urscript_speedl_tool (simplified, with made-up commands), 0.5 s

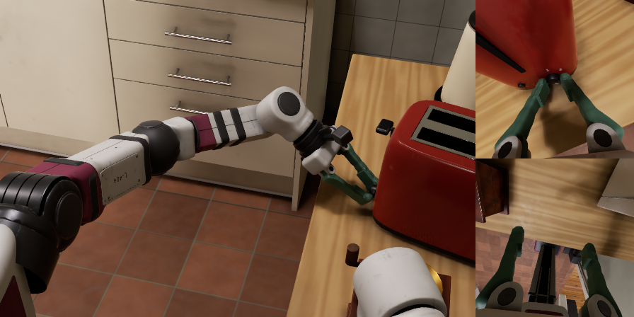R 145 727 419, 0 100 0, -25 0 -97, 100. L 235 898 960, 74 59 -33, -47 10 -88, 21. Camera 934, 1 65 76, 100 -1 0

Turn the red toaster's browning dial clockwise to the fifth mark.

right: speedl(in_tool([0.000, 0.000, 0.000, 0.00, 0.00, 0.00]), a=5)
right: rq_move(0)
left: speedl(in_tool([0.000, 0.000, 0.001, 0.41, 0.00, 0.56]), a=5)
left: rq_move(223)
